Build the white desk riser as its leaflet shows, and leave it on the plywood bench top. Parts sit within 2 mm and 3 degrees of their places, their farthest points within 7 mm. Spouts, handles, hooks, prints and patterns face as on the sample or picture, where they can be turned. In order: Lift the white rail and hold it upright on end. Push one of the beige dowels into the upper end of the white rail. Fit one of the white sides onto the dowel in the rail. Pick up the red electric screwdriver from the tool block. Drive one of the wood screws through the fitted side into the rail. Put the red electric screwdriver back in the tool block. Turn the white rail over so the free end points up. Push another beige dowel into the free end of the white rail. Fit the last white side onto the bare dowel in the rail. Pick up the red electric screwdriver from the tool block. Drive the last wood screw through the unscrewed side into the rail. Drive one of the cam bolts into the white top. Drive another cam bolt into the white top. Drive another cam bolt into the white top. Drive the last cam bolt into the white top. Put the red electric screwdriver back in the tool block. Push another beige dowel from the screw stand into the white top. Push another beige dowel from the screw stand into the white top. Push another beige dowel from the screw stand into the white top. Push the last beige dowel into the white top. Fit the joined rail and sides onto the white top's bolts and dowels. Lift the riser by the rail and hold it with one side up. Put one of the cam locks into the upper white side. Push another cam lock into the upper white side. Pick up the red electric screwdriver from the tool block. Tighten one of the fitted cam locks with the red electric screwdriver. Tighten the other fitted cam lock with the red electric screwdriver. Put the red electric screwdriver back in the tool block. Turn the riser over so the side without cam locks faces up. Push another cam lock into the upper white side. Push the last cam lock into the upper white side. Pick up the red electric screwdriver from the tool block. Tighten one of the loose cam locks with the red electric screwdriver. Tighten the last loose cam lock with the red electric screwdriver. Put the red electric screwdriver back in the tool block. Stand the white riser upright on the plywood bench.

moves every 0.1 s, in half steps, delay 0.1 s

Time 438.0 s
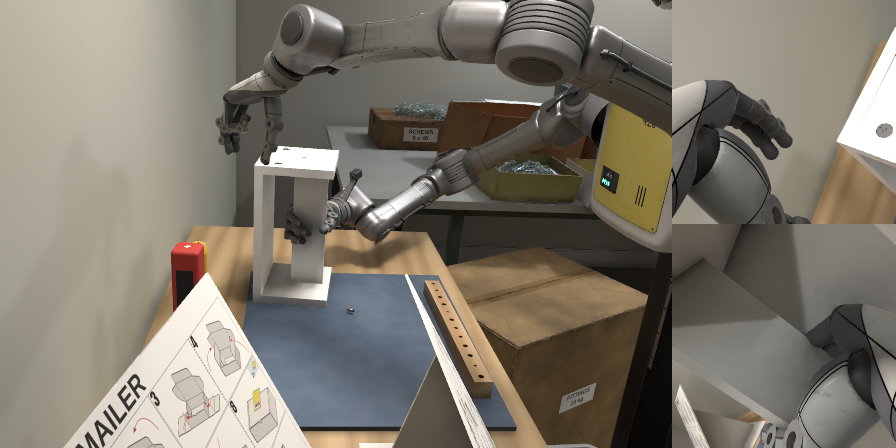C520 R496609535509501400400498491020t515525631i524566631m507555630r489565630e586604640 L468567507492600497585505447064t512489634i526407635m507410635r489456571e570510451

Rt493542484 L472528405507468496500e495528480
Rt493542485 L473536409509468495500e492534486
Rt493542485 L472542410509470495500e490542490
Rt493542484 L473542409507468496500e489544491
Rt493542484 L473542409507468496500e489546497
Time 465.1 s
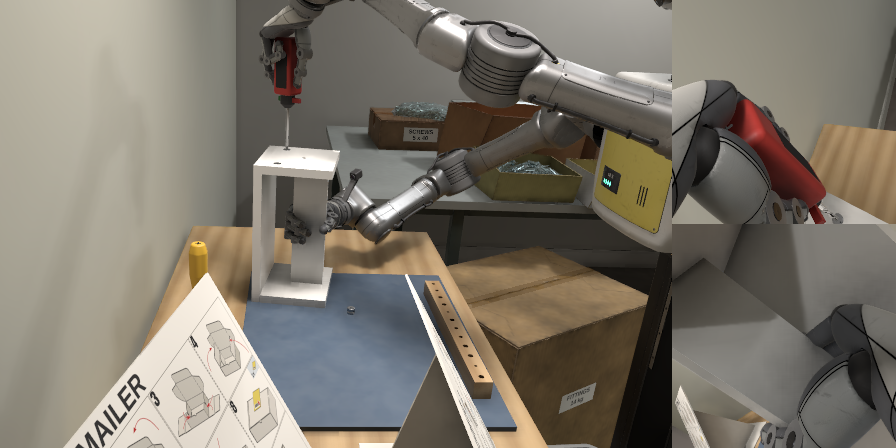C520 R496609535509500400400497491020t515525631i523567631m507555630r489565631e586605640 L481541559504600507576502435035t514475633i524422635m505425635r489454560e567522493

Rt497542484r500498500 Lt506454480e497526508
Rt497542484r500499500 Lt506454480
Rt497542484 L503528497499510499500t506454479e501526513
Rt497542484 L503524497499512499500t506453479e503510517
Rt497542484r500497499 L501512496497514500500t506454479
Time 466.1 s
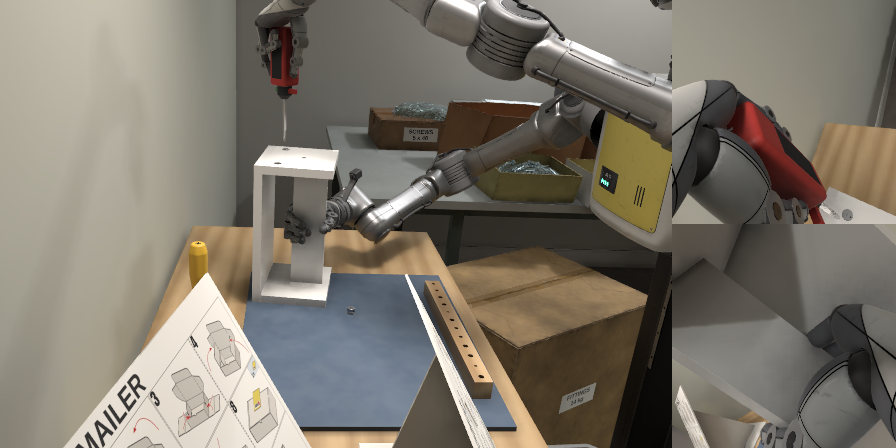C520 R496609535509501400400497491020t515525631i523567631m506555630r489565631e586604640 L479532554504600506577500436035t514475633i526424635m506424635r489454560e571511498

Rt497542484 L503470411501474501500t506453479e471512383
Rt497542484m500493498 L500504408500474500500t506453479
Rt497542484r500498500 L501528421500476500500t506453479
Rt497542484 L504544441500480500500t506453479
Rt497542484m499492496 L504546460500486500500t506453479
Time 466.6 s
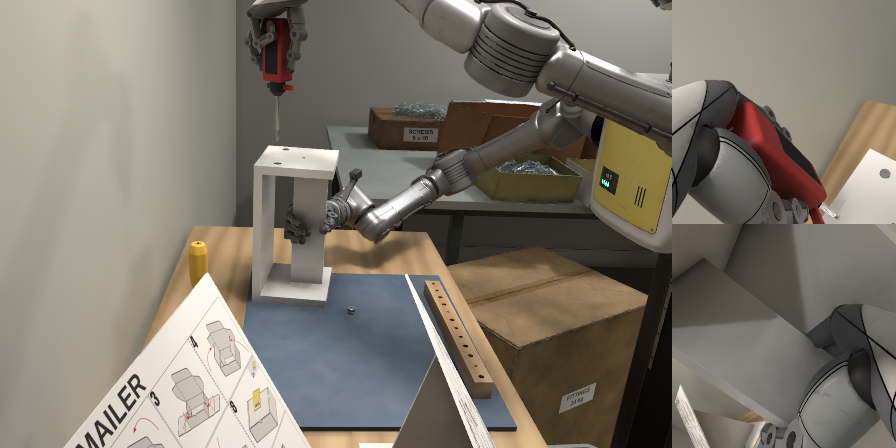C520 R496609535509501400400497491020t515525631i523567631m507556631r489565631e586604640 L478534533502600506589501454035t514475633i526424635m506424635r489454560e565518468

Rt497542484m499491496r500498500 L503532480500492500500t506453479
Rt497542484 L504516493t506453479
Rt497542484m499492497 L506504497t506453479
Rt497542485r500499499 Lt507453479
Rt497542485 Lt507453479
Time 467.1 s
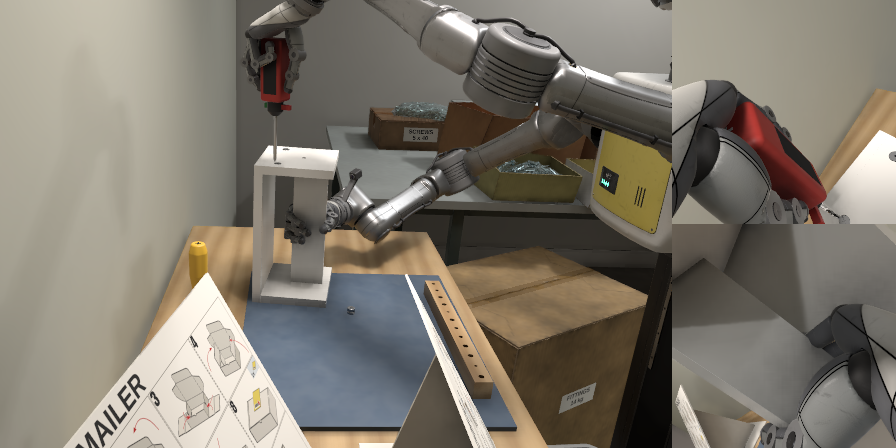C520 R496609535509501400400497491020t515525631i523567631m506555631r489566632e586604640 L478540531502600506590501457035t514475633i526424635m506424635r489454560e564521464

Rt497542485r500497499 Lt507453479
Rt497542484r500495499 Lt507453479
Rt497542484 Lt507453479
Rt497542484r500497499 L504496499t507453479
Rt497542485r500499500 Lt507453479
Rt497542485r500498500 L504496499t507453479
Rt497542484r500497499 Lt507453479
Rt497542484r500498499 Lt507453479
Rt497542484 Lt507453479
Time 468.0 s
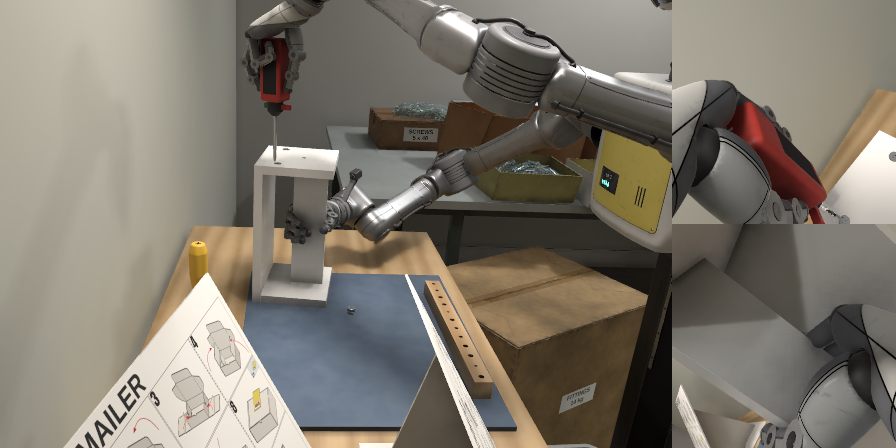C520 R496609535509501400400497491020t515525631i523567631m506555631r489565630e586604640 L478540531502600506590501457035t514475633i526424635m506424635r489454560e564521464

Rt497542484r500496499 L507494499t507453479
Rt497542484 L511490497501500501500t507453479
Rt497542484 L514490497t507453479
Rt497542484r500498500 L514494497t507453479
Rt497542484 L513498499501500501500t507453479
Rt497542484 L508500500t507453479
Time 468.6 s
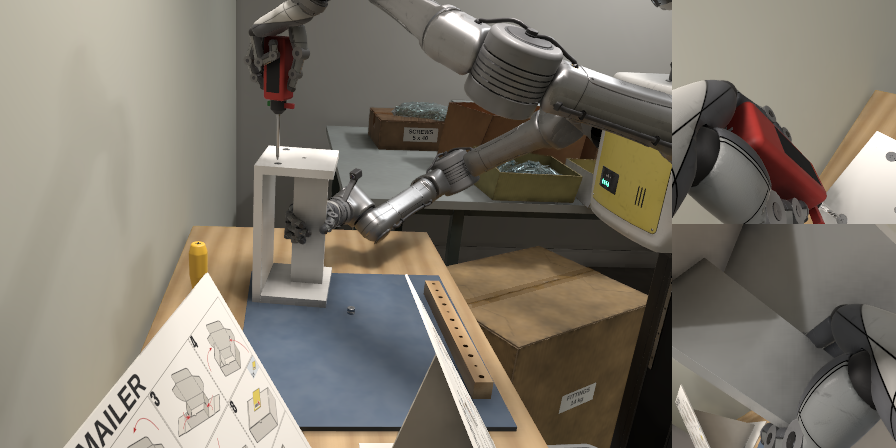C520 R496609535509501400400497491020t515525631i523567631m506555631r489565631e586604640 L479539531501600507590502457035t514475633i526424635m506424635r489454560e564522462

Rt497542484r500498500 Lt508453479
Rt496542484 Lt508453479
Rt496542484r500499500 Lt508453479
Rt496542484 Lt508453479
Rt496542484 Lt508453479
Rt496542484r500497499 L504496496t508453479
Rt496542484 L504498496t508453479
Rt496542484 L504500496t508453479
Rt496542484r500497499 L506502494t508453479
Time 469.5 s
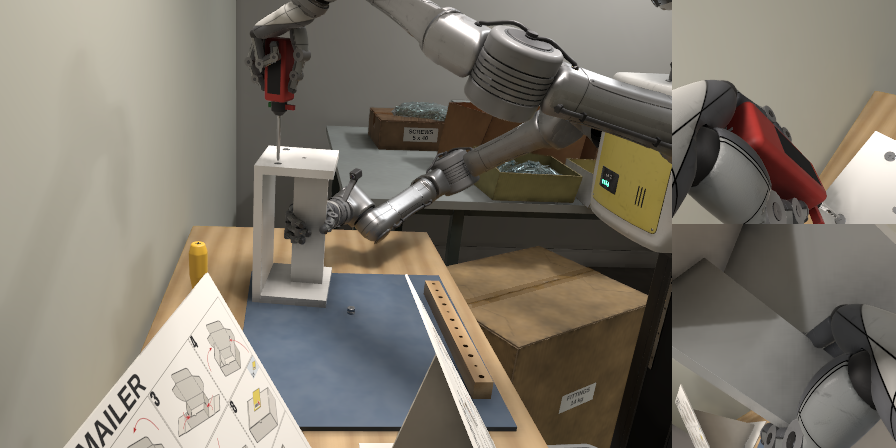C520 R496609535509501400400497491020t515525631i523567631m506555631r489565631e586604640 L479540531501600507590502457035t514475633i526424635m506424635r489454560e564522461

Rt496542484 L506502494t508453479
Rt496542484m500492496r500497499 L504502496t508453479
Rt496542484r500496499 L504500499t508453479
Rt496542485 L504500499t508453479
Rt496542484 L506500497t508453479
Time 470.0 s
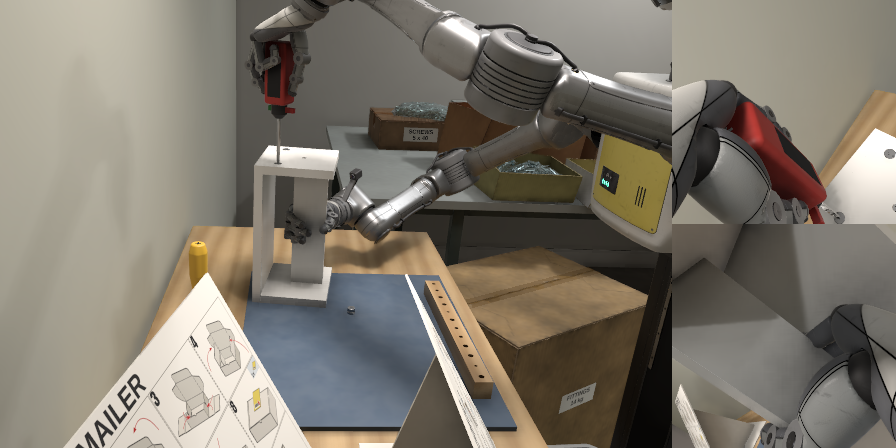C520 R496609535509501400400497491020t515525631i523567631m506555630r489564630e586604640 L480541531501600507590502457035t514475633i526424635m506424635r489454560e564523460

Rt496542484r500498500 L504500496t508453479
Rt496542484 L504500496t508453479
Rt496542484
Rt496542485m499493498r500498500 L503500497
Rt496542485
